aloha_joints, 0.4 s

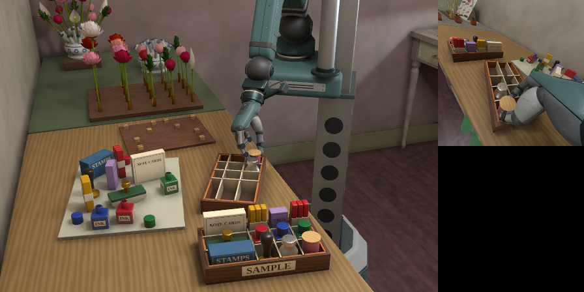R joints -83 33 121 -17 36, 92 550 59, -33 23 -92, 57 82 0, 17, tips 15 24 124, 15 68 125, 6 45 63. Torso joints 618. Base. Camera -133 1672 637, 25 -86 -44, -96 -26 -2
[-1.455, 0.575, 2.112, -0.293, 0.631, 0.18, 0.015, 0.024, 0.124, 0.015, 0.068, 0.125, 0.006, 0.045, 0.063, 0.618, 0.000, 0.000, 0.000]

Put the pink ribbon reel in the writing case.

[-1.454, 0.575, 2.112, -0.293, 0.630, 0.26, 0.015, 0.020, 0.124, 0.015, 0.073, 0.126, 0.007, 0.044, 0.063, 0.618, 0.000, 0.000, 0.000]
